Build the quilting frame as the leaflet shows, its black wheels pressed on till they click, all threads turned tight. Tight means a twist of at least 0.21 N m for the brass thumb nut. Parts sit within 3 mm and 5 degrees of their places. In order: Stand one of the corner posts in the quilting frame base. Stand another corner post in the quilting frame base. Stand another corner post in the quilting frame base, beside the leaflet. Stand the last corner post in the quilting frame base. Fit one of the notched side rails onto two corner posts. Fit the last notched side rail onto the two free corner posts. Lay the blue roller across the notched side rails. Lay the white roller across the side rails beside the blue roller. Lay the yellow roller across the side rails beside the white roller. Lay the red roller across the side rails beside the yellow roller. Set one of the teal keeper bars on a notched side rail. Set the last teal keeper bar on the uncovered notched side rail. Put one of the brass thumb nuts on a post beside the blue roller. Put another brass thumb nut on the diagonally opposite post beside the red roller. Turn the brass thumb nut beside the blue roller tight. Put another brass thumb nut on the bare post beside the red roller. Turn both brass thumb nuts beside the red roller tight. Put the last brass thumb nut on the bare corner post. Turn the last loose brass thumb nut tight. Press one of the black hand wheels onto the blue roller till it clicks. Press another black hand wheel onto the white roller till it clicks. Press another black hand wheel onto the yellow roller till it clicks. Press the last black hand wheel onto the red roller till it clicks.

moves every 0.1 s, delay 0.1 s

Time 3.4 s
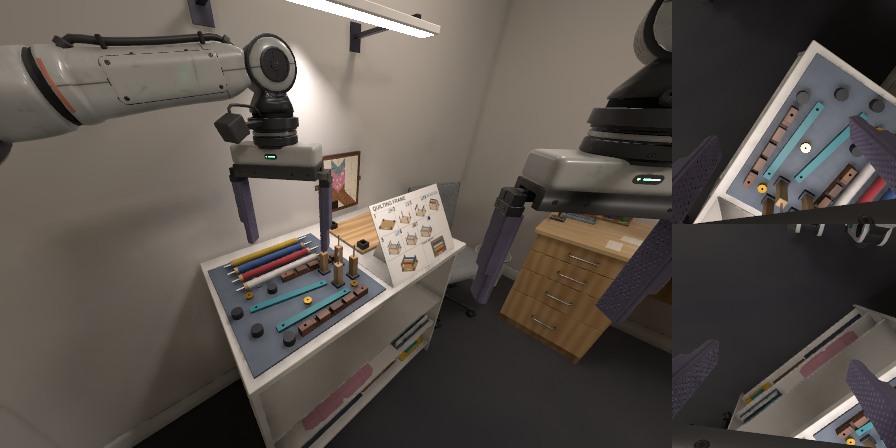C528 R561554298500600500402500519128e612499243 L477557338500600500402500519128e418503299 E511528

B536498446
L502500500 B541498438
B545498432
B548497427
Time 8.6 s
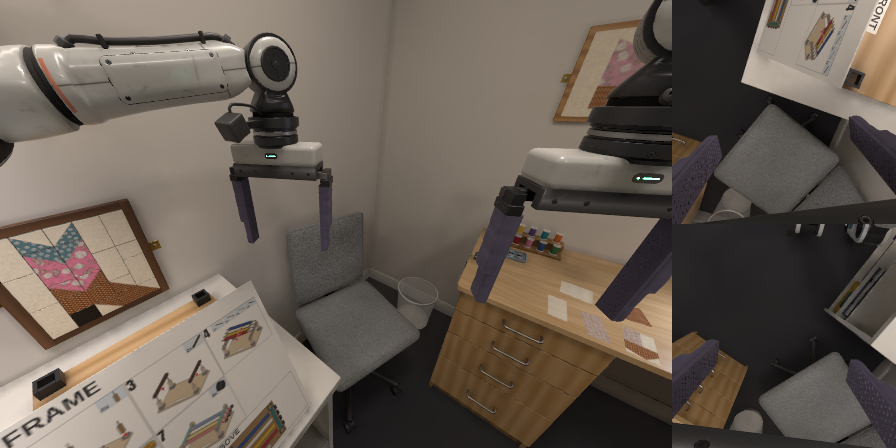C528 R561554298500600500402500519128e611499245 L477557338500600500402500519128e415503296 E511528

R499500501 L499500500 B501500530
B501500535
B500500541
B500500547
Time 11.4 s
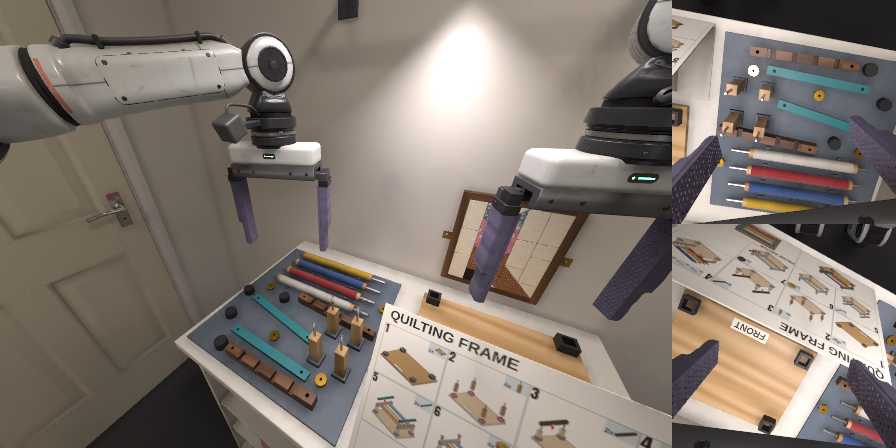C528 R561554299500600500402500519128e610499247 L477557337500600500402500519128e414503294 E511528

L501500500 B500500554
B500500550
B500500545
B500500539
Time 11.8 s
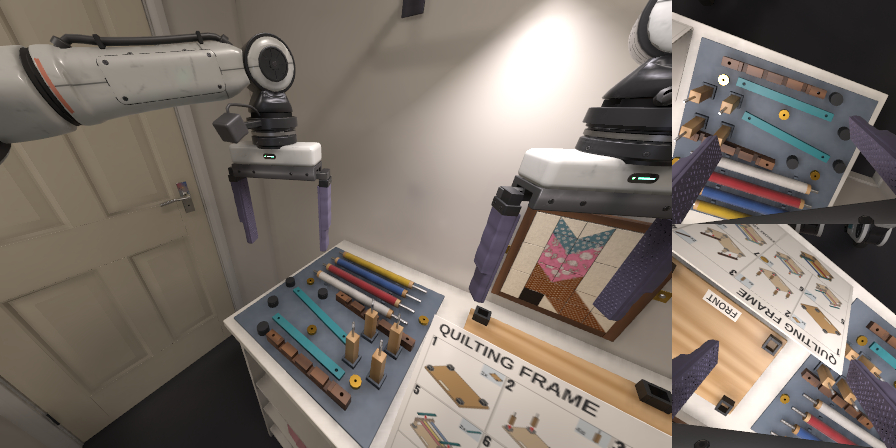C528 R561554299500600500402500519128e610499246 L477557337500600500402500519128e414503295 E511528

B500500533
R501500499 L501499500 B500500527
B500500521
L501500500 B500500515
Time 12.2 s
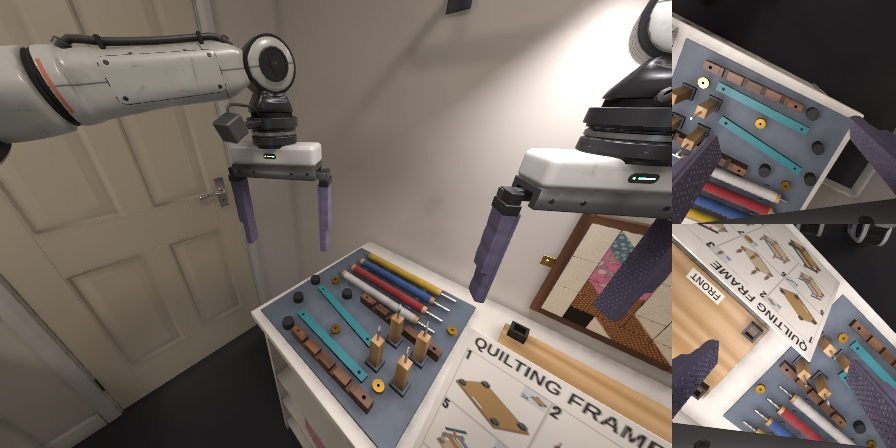C528 R561554299500600500402500519128e611499245 L477557338500600500402500519128e415503295 E511528

R501500500 B500500509
hold
hold
hold
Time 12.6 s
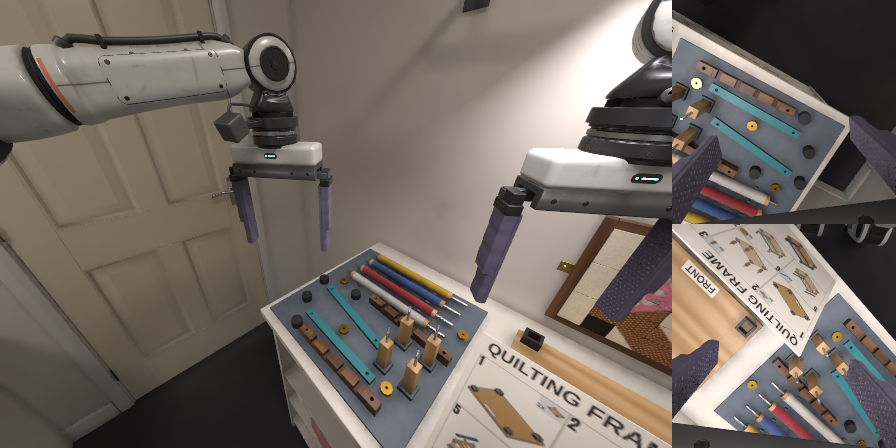C528 R561554299500600500402500519128e611499244 L477557338500600500402500519128e416503296 E511528

E489503
E463510
E429519
E398527
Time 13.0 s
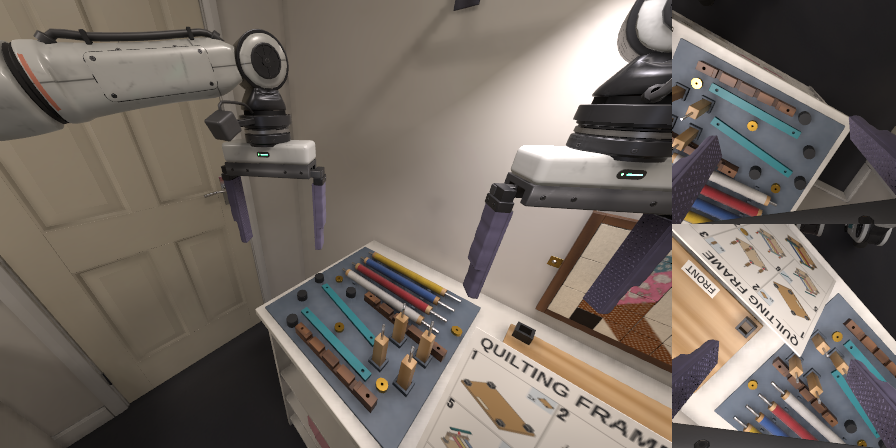C529 R555554304500600500401500511128e609498253 L468557335500600500401500511128e411503289 E506529

E380532
E377533
E392529
E422521
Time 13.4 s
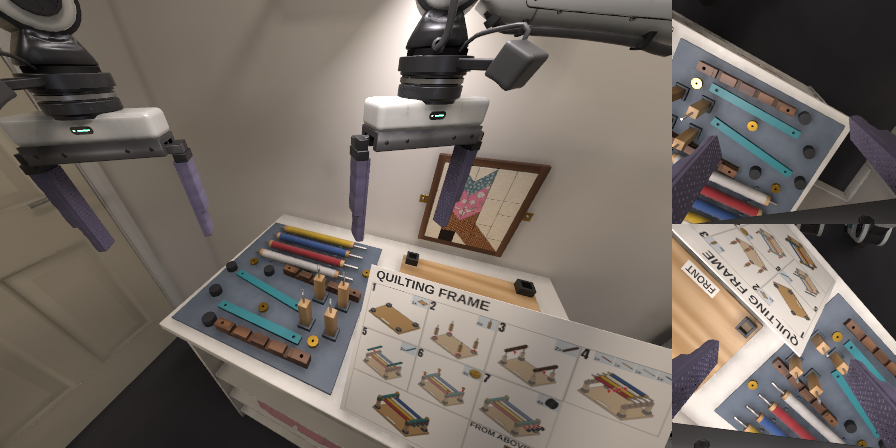C536 R512551322500600500407500462128e584495304 L420554308500600500407500462128e392500240 E478537

hold
hold
hold
hold
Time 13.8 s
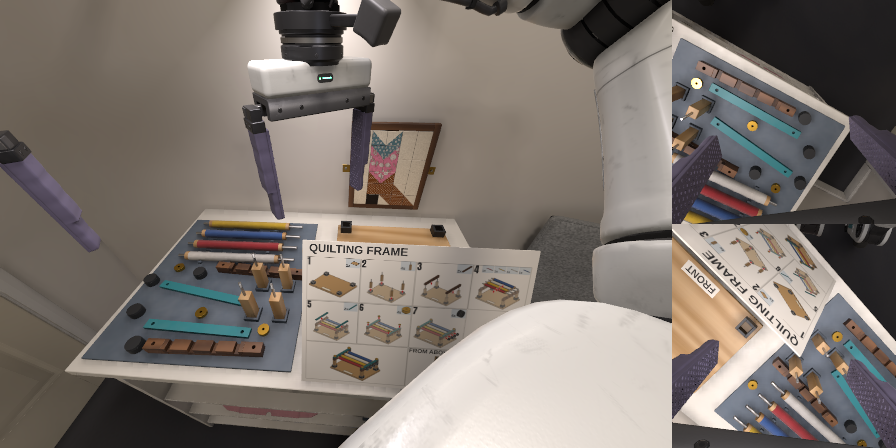C540 R492549323500600500417500444128e566494320 L406553291500600500417500444128e392499219 E466540

hold
hold
hold
R488509500502504500500 L497508487
R475519500504509501500 L493517472
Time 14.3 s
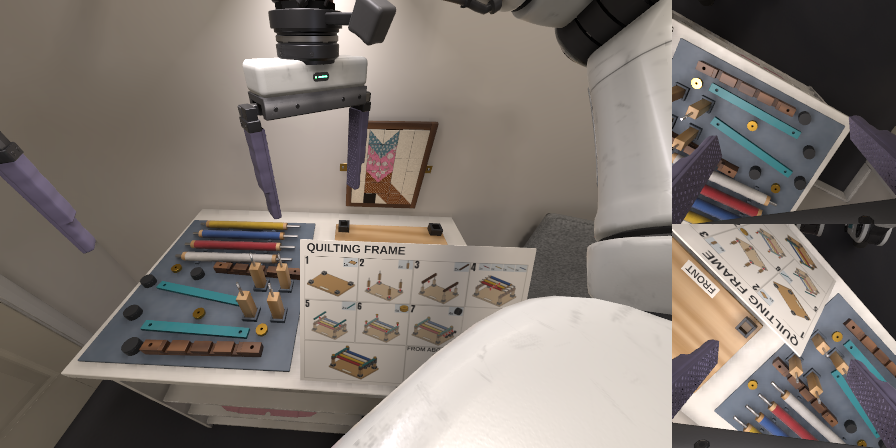C540 R490551323500600501416500446128e564494320 L405554289500600500417500444128e390499216 E466540

R465526499505512502500 L488524461
R461530499506514502460 L488527456
R461532500506515502460e462496498 L489528455
R461532500506514502460e460497496 L489528455e487518455
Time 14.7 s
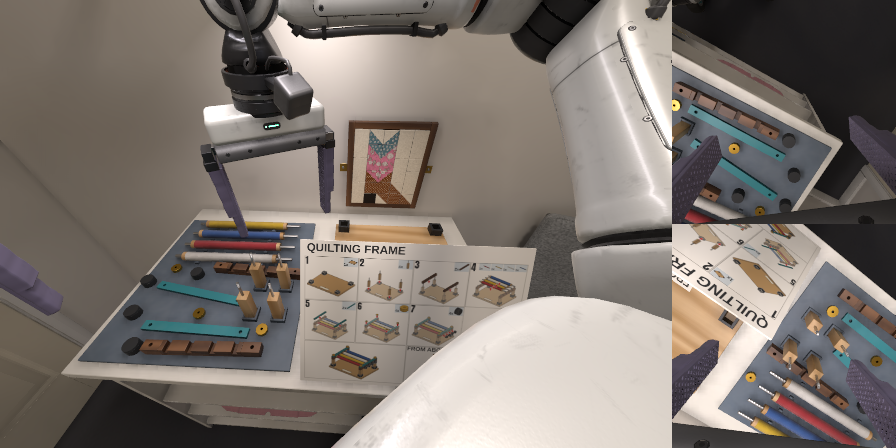C540 R474563323499600509407503464128e550493321 L400565271500600501417500444128e382506198 E466540

R461533500506514503500e459501496 L488528455e491520455
R462535500506514503460e458504495 L489527455
R464536500506514502460 L489528455
R465536500506513502462 L488528455
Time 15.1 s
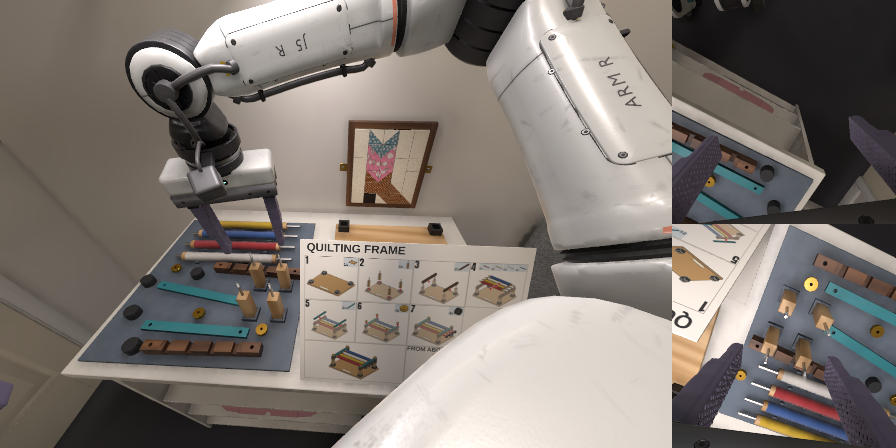C540 R458578323500598518401503485061e531494318 L395577251500600501417500444128e379517178 E466540

R468538500506512503500 L488528455
R473539500505511503500 L489526457
R483533500503508502500 L492521465
R491524501502504501500 L494515475
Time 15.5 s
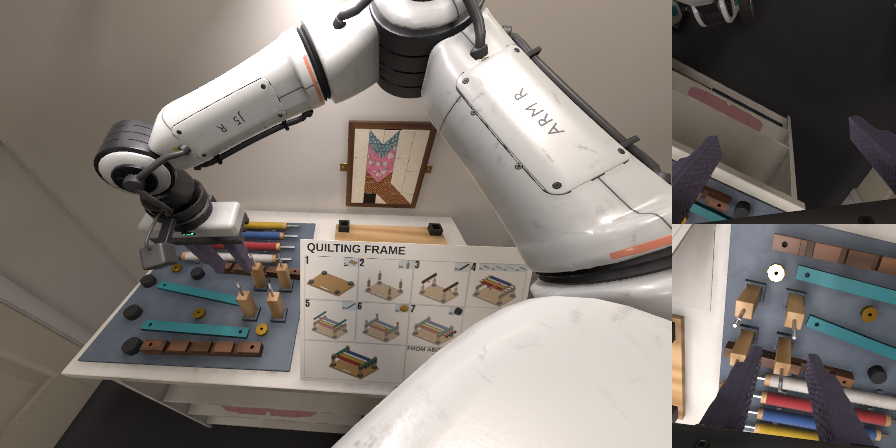C540 R447594323501597525400501501044e516501316 L391589233500600501417501444128e382531159 E466540

R496513501 L497508487
hold
L500500500
hold
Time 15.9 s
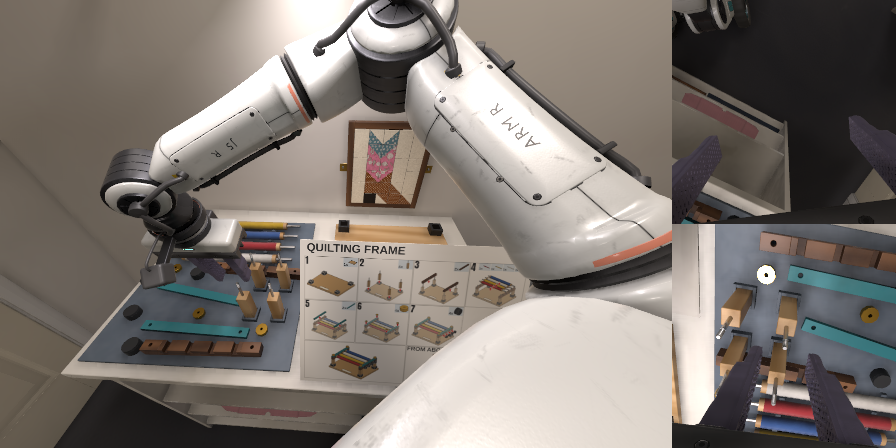C540 R446598323501597526400500502044e514503316 L390591230500600500417500444128e383534156 E466540

R500502500
R500513500
R500524500500501500500e493508500 L500500500
R500530500
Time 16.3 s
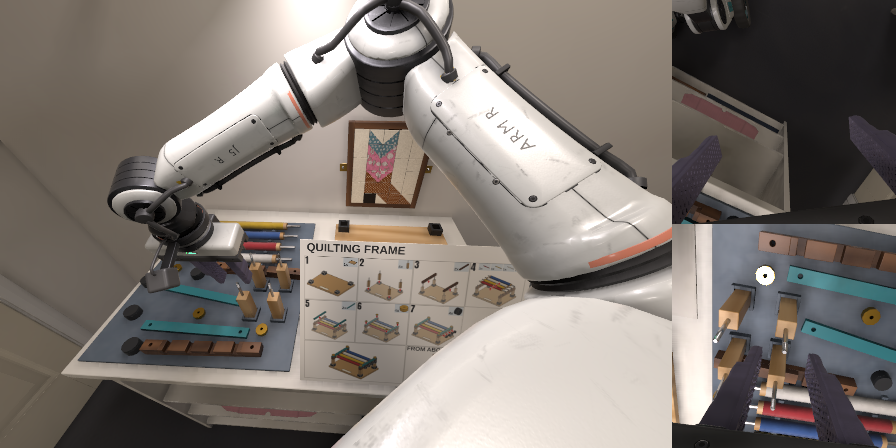C540 R446603323501597526400500502044e512505316 L390591230500600500417500444128e383534156 E466540

R500530500 L500500500
R500529499
R500526500
R500522500
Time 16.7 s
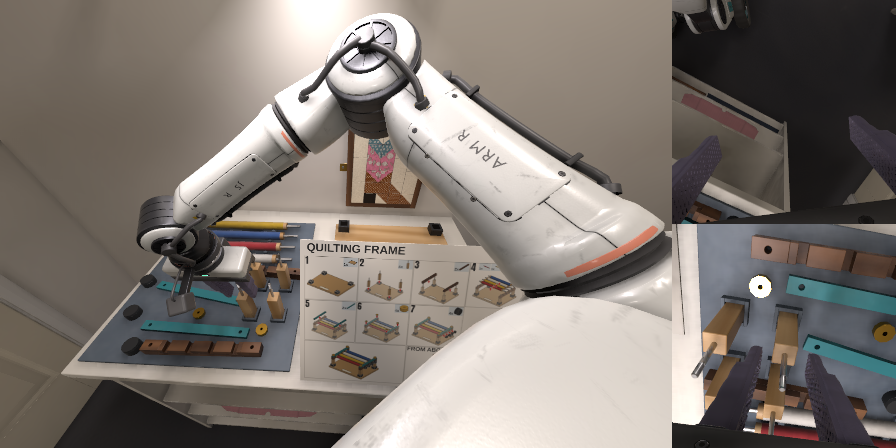C540 R446616323501597526400500503044e508511317 L390591230500600500417500444128e383534156 E466540

R500519500500500501460
R500511500500500501460e500509504
R500505500500500500460
R500501500500500500467
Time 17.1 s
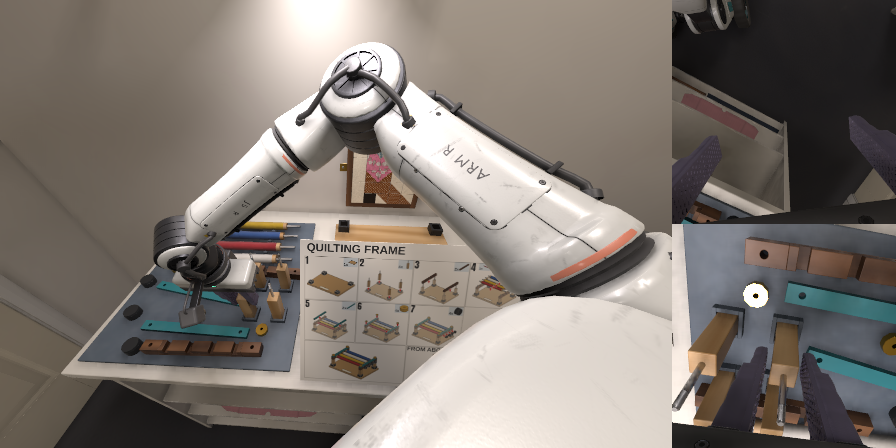C540 R446621323500597526400500503023e508515318 L390591230500600500417500444128e383534156 E466540

R500500500
hold
R499500500
R500500500
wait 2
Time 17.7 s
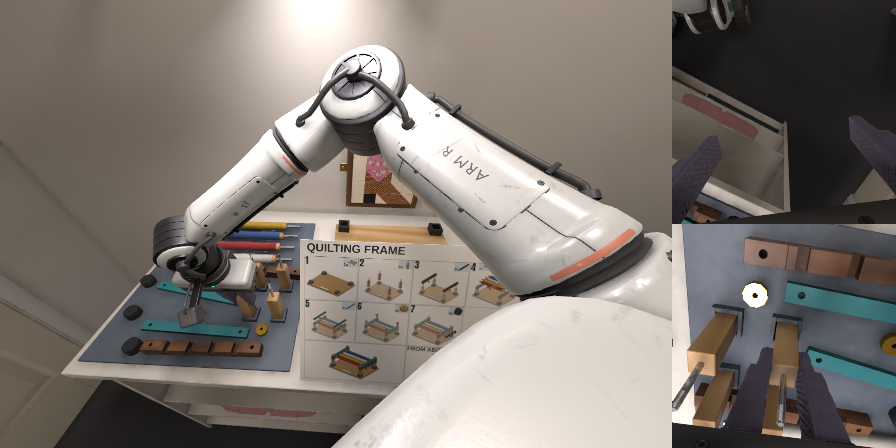C540 R446621323500597526400500503023e508515318 L390591230500600500417500444128e383534156 E466540

R500485500
R500468501
R502455504
R504451506
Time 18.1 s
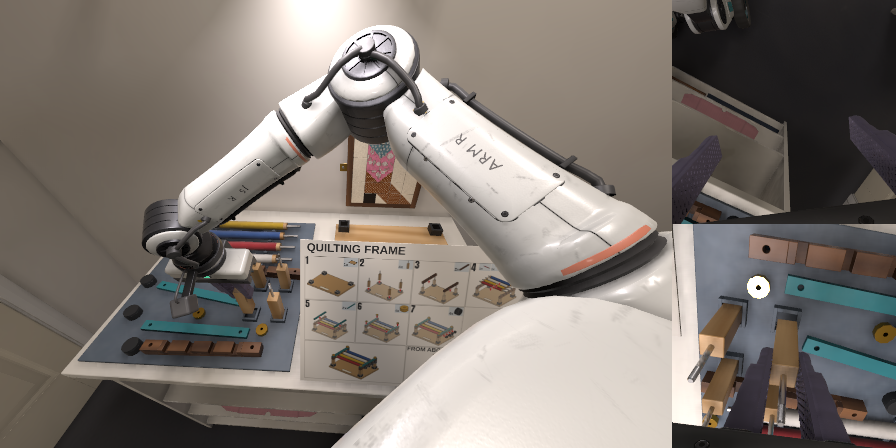C540 R446609324500597526400499503023e512509318 L390591230500600500417500444128e383534156 E466540

R506450512
R509453519e521479500
R513459528
R516466535
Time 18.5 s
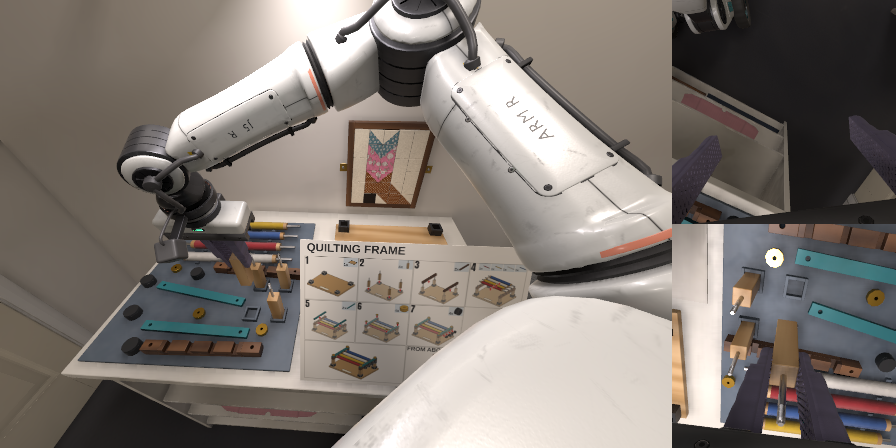C540 R450589332500597526400499503023e521500319 L390591230500600500417500444128e383534156 E466540

R519477542500501500500
R521487545
R522496547
R522501548
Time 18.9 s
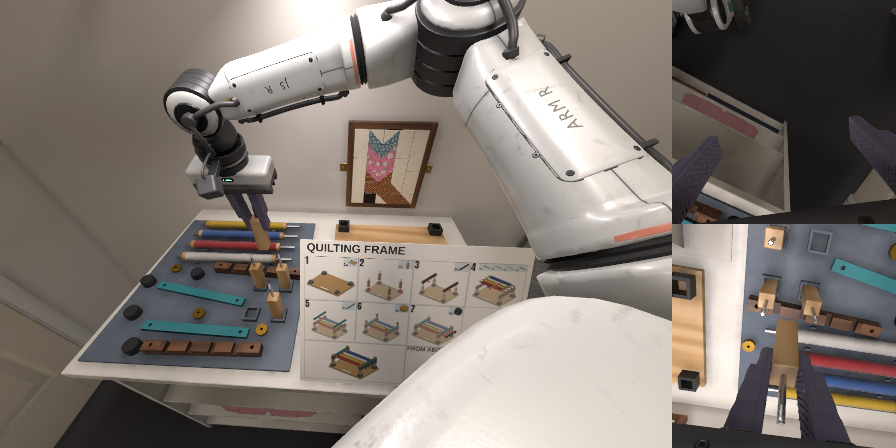C540 R459582351500597525400499503023e532501323 L390591230500600500417500444128e383534156 E466540

R523506548501501499500e514509509
R525508546e514509508
R527510544e516511509
R530511542e520517511
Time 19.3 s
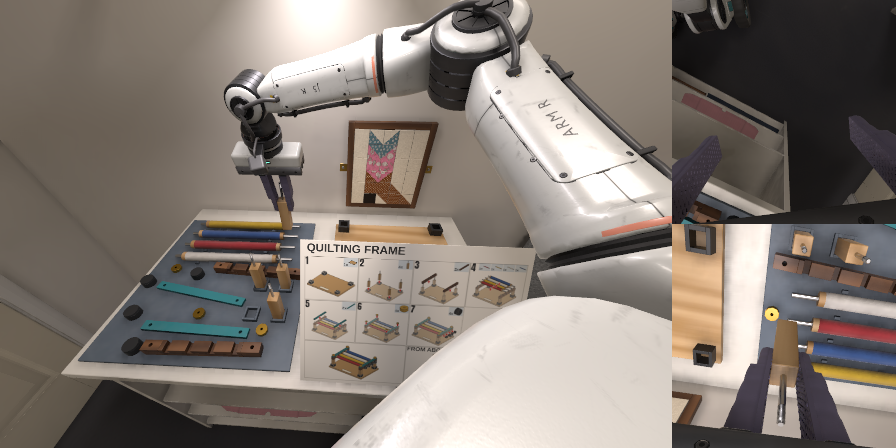C540 R470586371501597525400500504023e538506328 L390591230500600500417500444128e383534156 E466540

R532511540500501500500e523520511
R535511538
R537511535
R539513532
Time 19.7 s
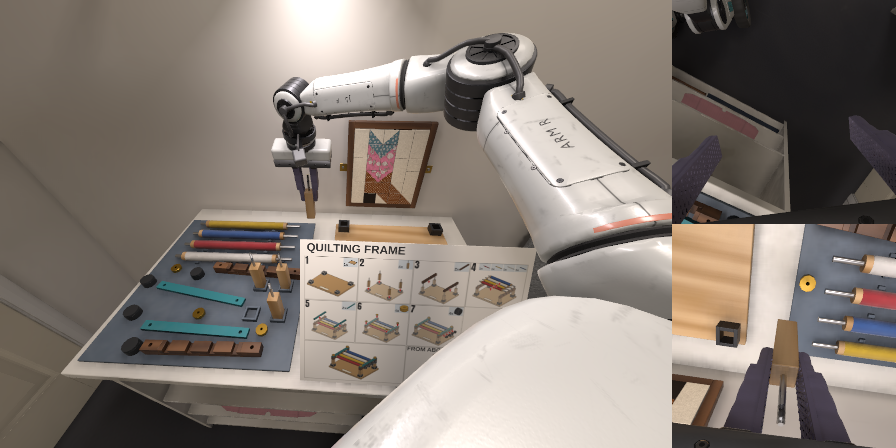C540 R485590387501597525400500505023e548514332 L390591230500600500417500444128e383534156 E466540

R541515530
R540518528501501500500
R535525524
R528532519e513523505
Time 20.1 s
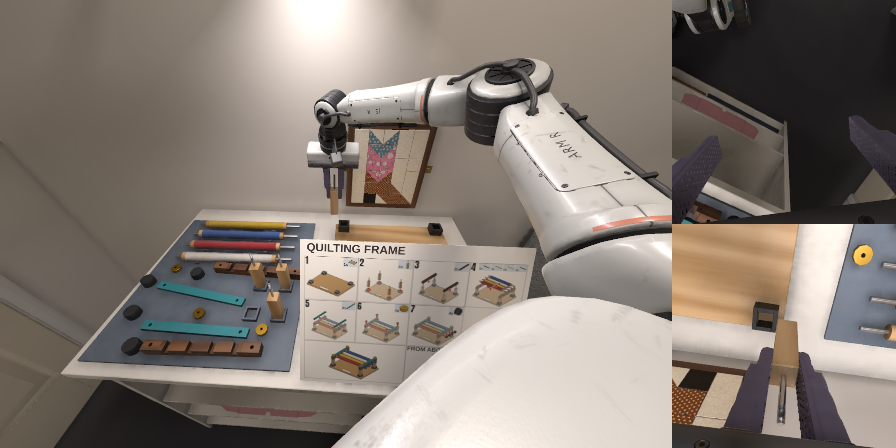C540 R502599399501597526400500506023e557520334 L390591230500600500417500444128e383534156 E466540

R517531512500500500500e507521504
R507525505e502512502
R502514501
hold
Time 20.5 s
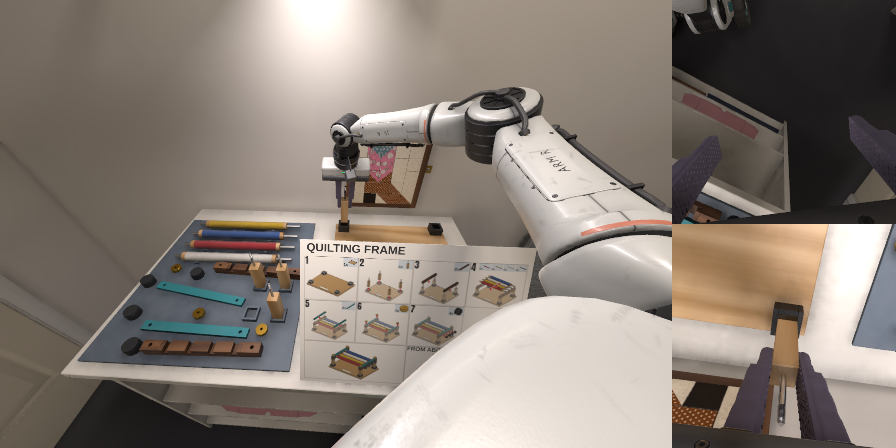C540 R507610403501597526400500506023e559527335 L390591230500600500417500444128e383534156 E466540

hold
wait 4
R499499500
hold
hold
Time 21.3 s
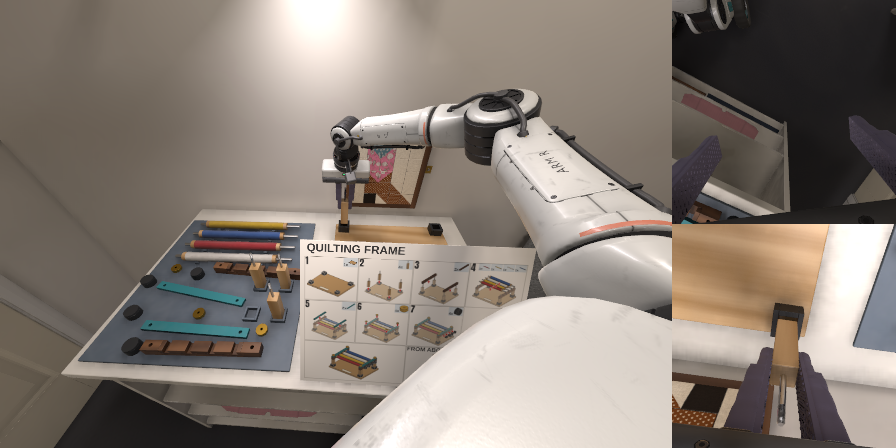C540 R507610403501597526400500506023e558527335 L390591230500600500417500444128e383534156 E466540

hold
R500506500
R500512500
R500514500
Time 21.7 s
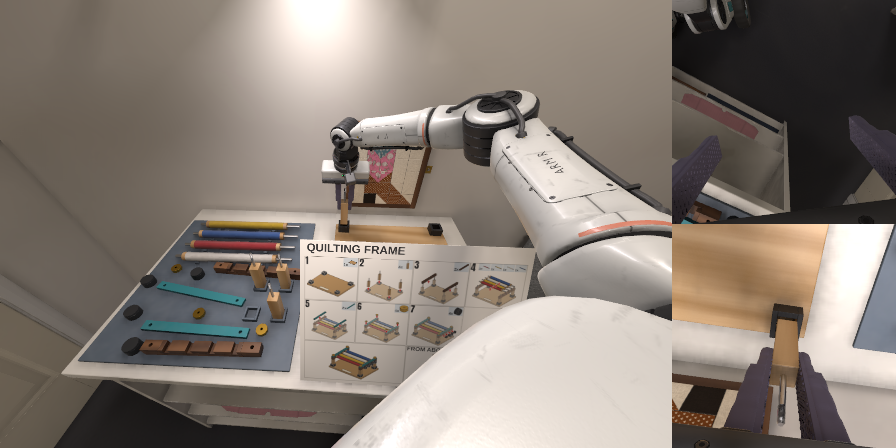C540 R507612403501597525400500506023e558528335 L390591230500600500417500444128e383534156 E466540

R500512500
R500508500
hold
hold
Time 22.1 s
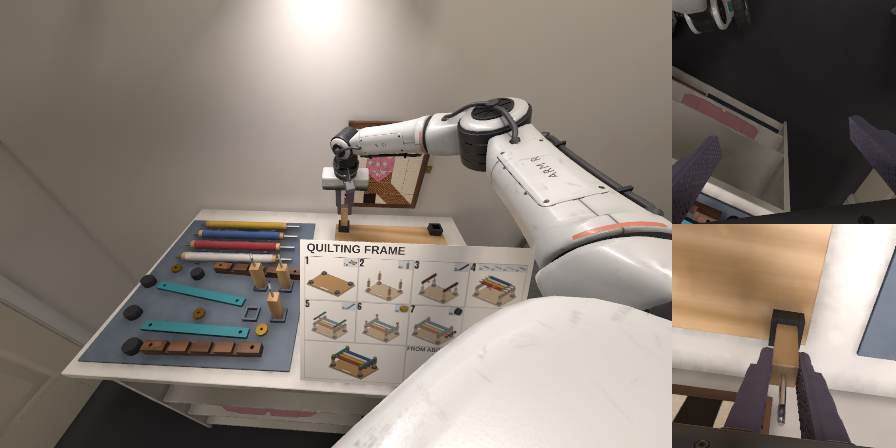C540 R507616403501597526400500506023e558529335 L390591230500600500417500444128e383534156 E466540

hold
R500506500
R500511500500500500515
R500509500
hold
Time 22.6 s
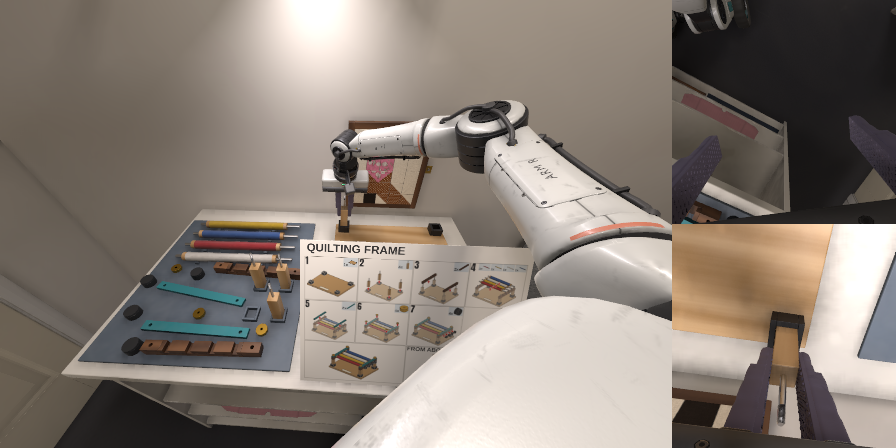C540 R507619403501597526400500506023e557531335 L390591230500600500417500444128e383534156 E466540

hold
hold
hold
R500497500
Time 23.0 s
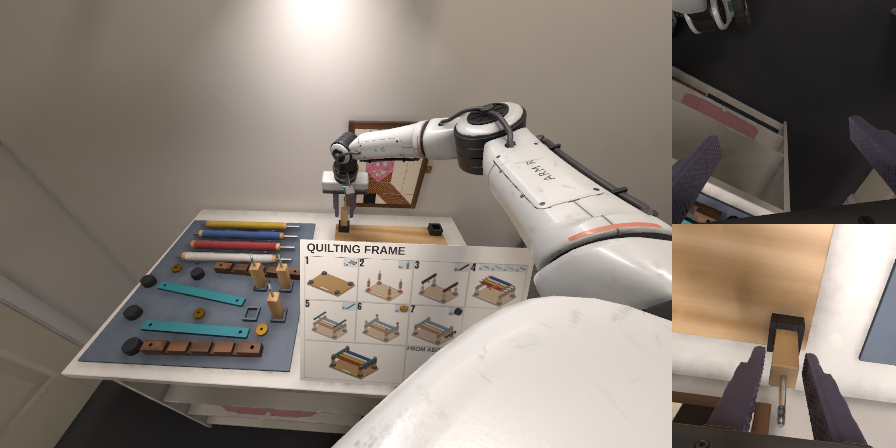C540 R507619403501597526400500506038e557531335 L390591230500600500417500444128e383534156 E466540

R500483500
R500468500
R500457499
R498453497499500500506
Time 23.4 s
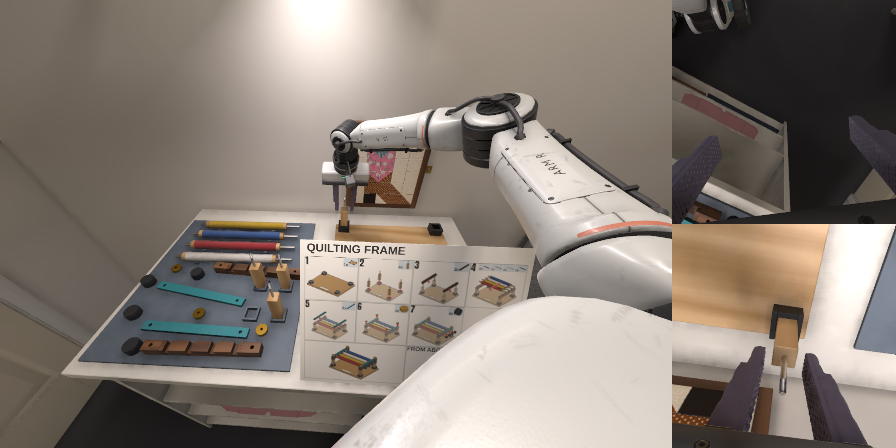C540 R507607403501597526400500506038e559526335 L390591230500600500417500444128e383534156 E466540

R489460489497500500500
R479472479496500500500
R468485469496500500500
R462493463496500500500e481489498
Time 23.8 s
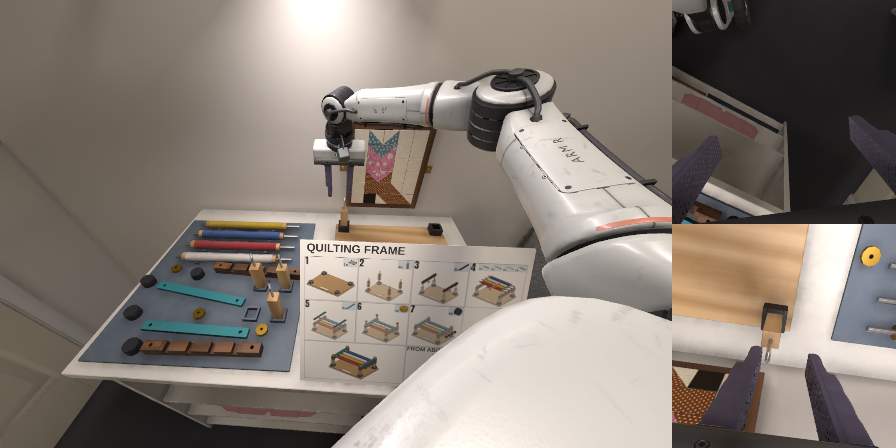C540 R498594394501598521400499506044e556520333 L390591230500600500417500444128e383534156 E466540

R461499461495499500500e478491498
R461499461495499500500
R461499461495500500500
R461499461495500500500
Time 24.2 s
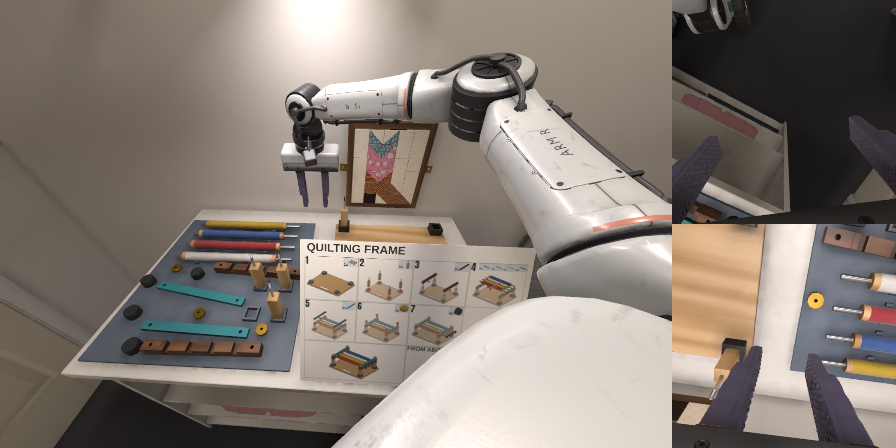C540 R481593377501599515400500505044e546517332 L390591230500600500417500444128e383534156 E466540

R460499461495499501500
R460499461495499501500
R460500461495500500500
R461501461495500500500e467499491
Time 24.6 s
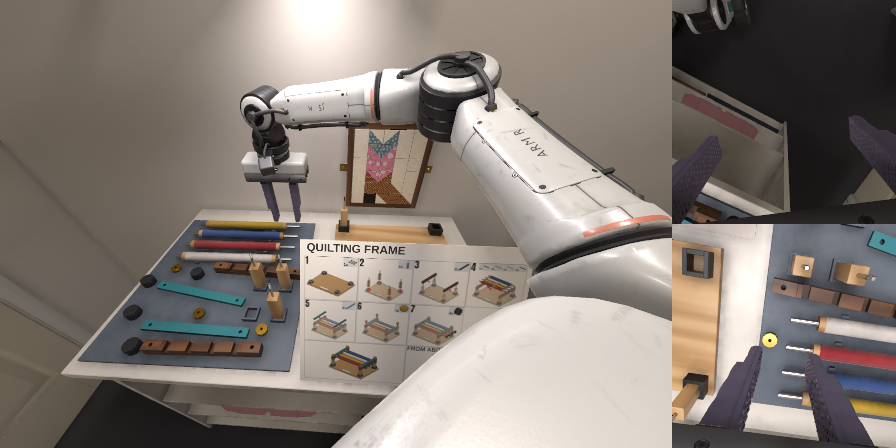C540 R463592360501600508400500504044e533517330 L390591230500600500417500444128e383534156 E466540

R461504461495499501500
R464506464495499501500
R473511473496500500500
R483514484498500500500
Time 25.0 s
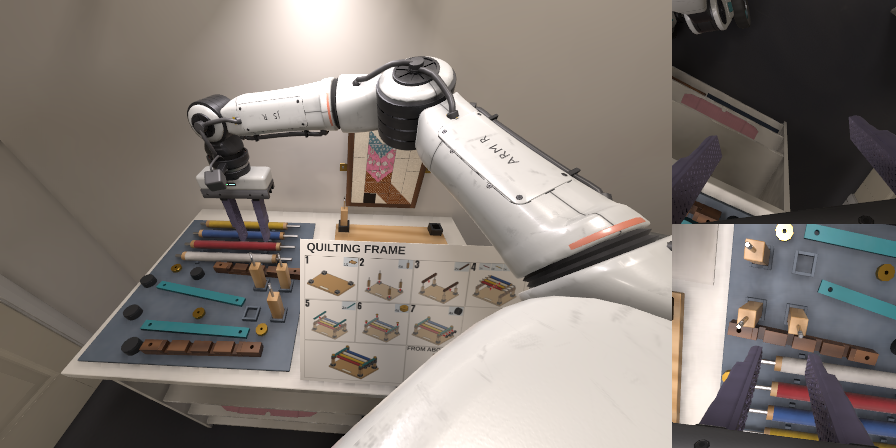C540 R449595345501600501400501504044e521518327 L390590230500600500417500444128e383534156 E466540

R492510492
R498504498499500501500
R500500500
hold
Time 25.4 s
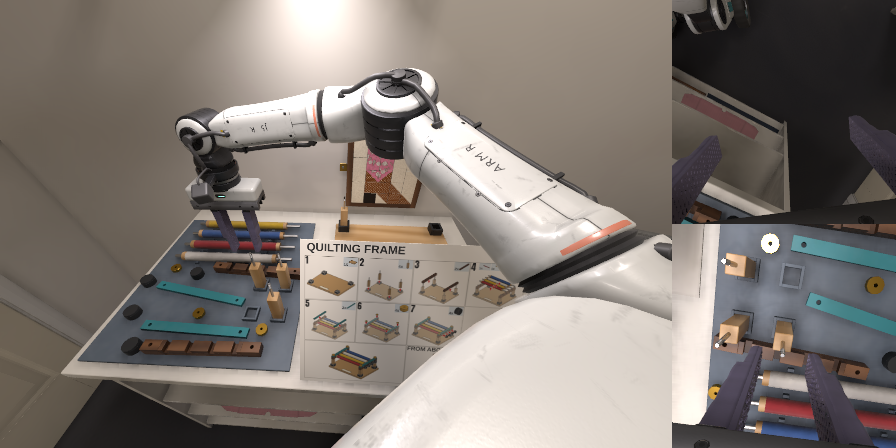C540 R446598343500600500400500504044e519520326 L390590230500600500417500444128e383534156 E466540

hold
hold
R501500501
R502500501
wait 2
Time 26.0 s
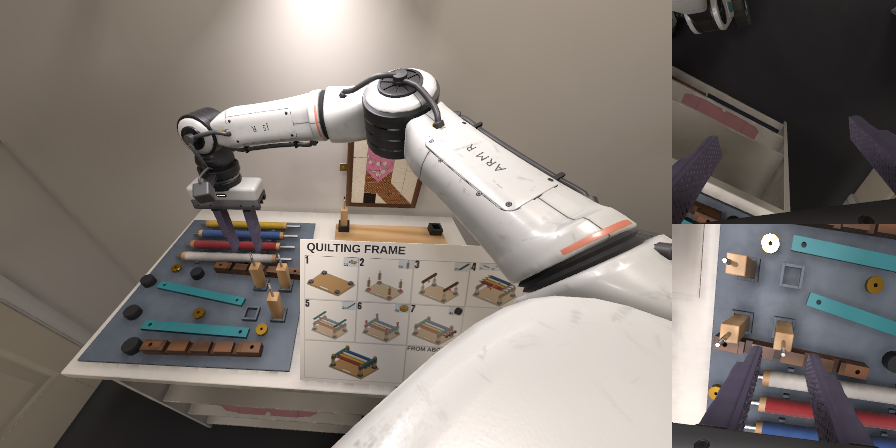C540 R447598343500600499400500504044e519520326 L390590230500600500417500444128e383534156 E466540

hold
R500513500
R500526499
R500532499
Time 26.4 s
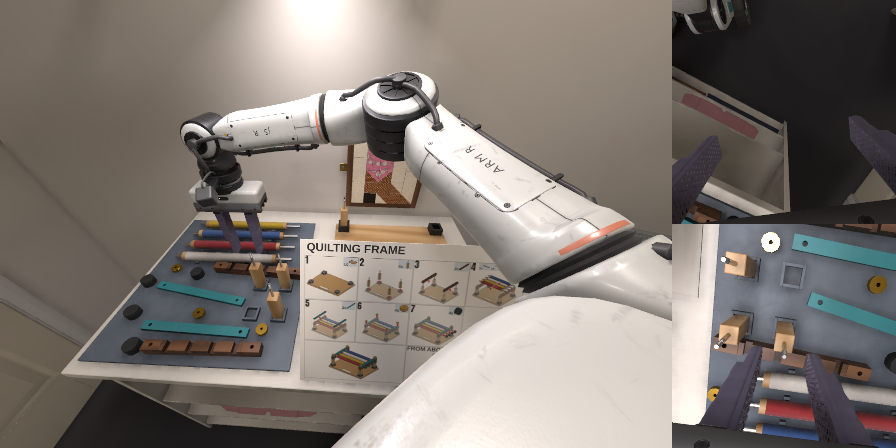C540 R447603343500600499400500504044e519523327 L390590230500600500417500444128e383534156 E466540

R499531500
R500529500
R500526500
R500522500
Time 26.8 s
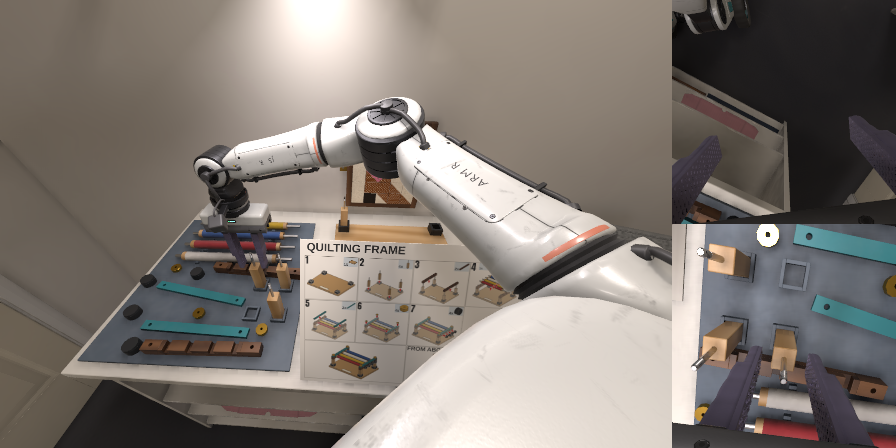C540 R447616343500600499400500504044e518529328 L390590230500600500417500444128e383534156 E466540

R500519500500500500460
R500511500500500500460
R500505500500500500460e499499499
hold
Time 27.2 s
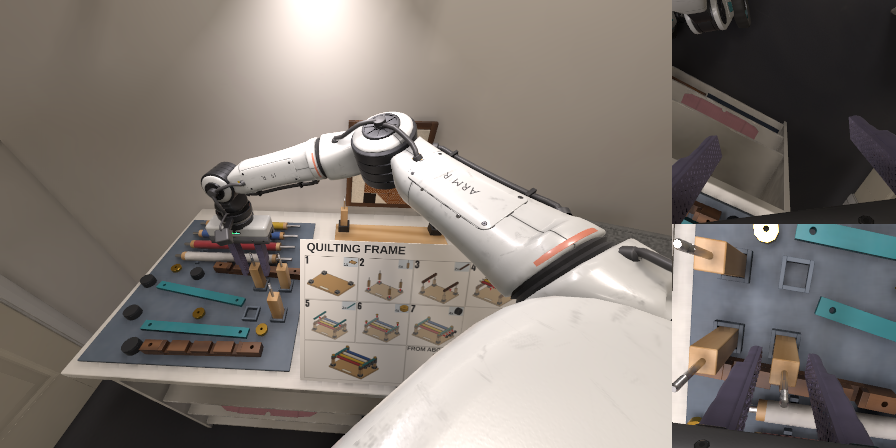C540 R447621343500600499400500504044e517532327 L390591230500600500417500444128e383534156 E466540

hold
R500500500500500500476
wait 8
R499500499
hold
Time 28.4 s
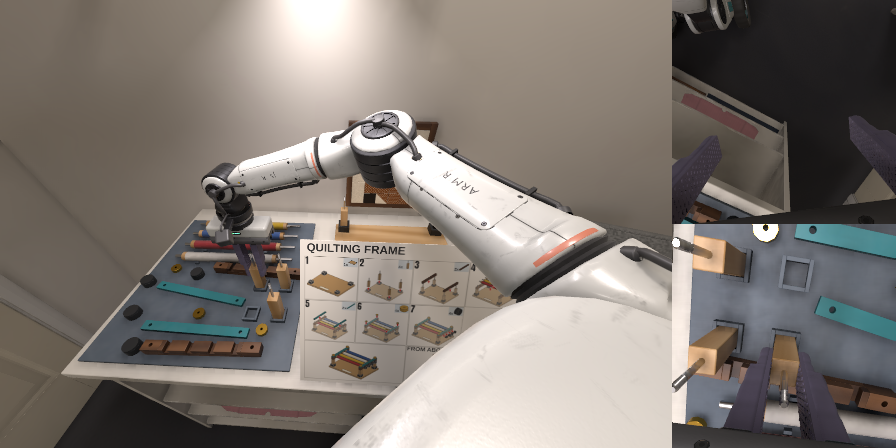C540 R447621343500600499400500504023e517532327 L390591230500600500417500444128e383534156 E466540

hold
hold
R500484500
R500467500500501500500
R500454500500502500500
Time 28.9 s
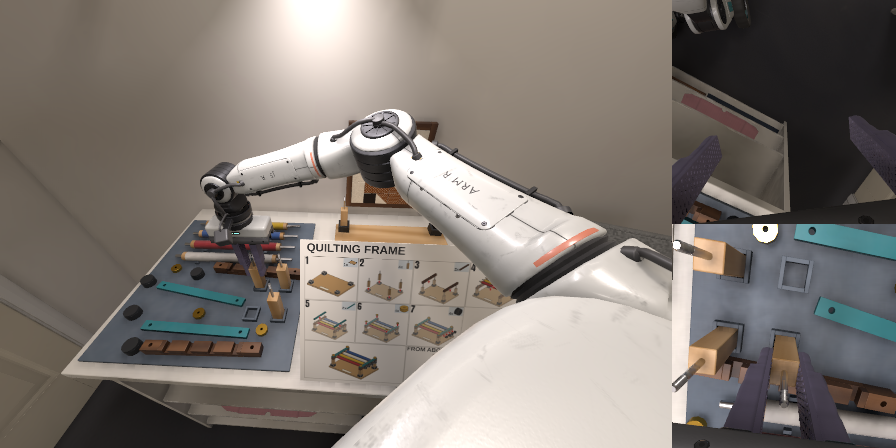C540 R447617343500600500400500504023e518528327 L390591230500600500417500444128e383534156 E466540

R501450500500502500500
R501449501500502500500
R504453502500503500500
R515465509500507500500
